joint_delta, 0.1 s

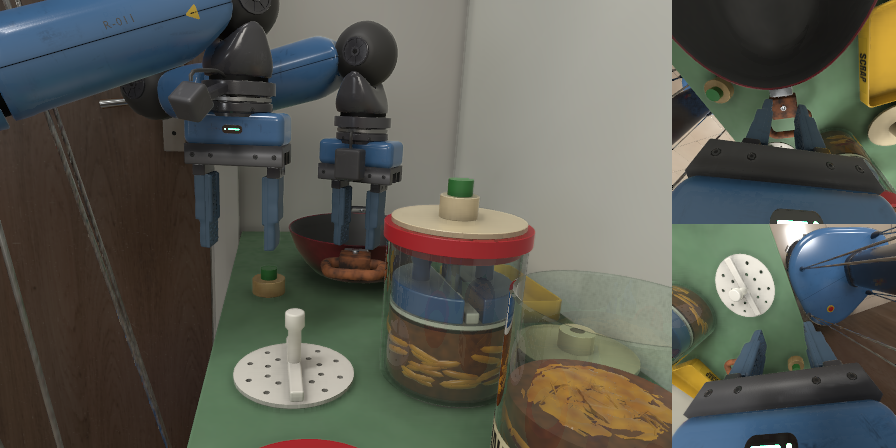R joints -19 -22 133 0 -111 -51, 278 -147 122, 0 0 -100, -94 34 0, 54. L joints -38 15 89 0 -104 -92, 433 -57 92, -1 0 -100, 77 -63 -1, 33. Torso joints 723. Base. Camera 239 -651 252, 26 94 -23, 96 -26 3

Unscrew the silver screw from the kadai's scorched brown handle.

L499498500499501246483 B500500500
